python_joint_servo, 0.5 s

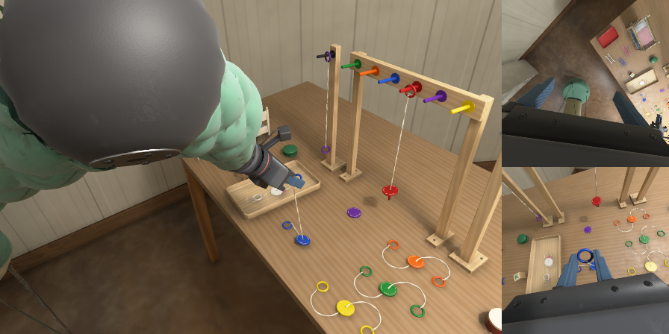R joints 18 121 -51 135 32 -45 108, 494 -689 231, 54 -43 -72, -62 -78 0, 29. L joints 124 21 -102 80 -59 96 -123, 806 -3 605, 0 0 -100, 0 -100 0, 110. Torso joints 712. Camera -134 -871 781, 72 33 -61, 34 -93 -10
right.servo_j([0.317, 2.113, -0.887, 2.351, 0.553, -0.786, 1.880])
right.gripper.move(0.029)
left.servo_j([2.165, 0.367, -1.783, 1.400, -1.033, 1.677, -2.138])
left.gripper.move(0.110)
torso.move(0.712)

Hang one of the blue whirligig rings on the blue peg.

right.servo_j([0.444, 2.071, -0.890, 2.417, 0.226, -1.032, 2.017])
right.gripper.move(0.019)
left.servo_j([2.165, 0.366, -1.783, 1.400, -1.033, 1.677, -2.138])
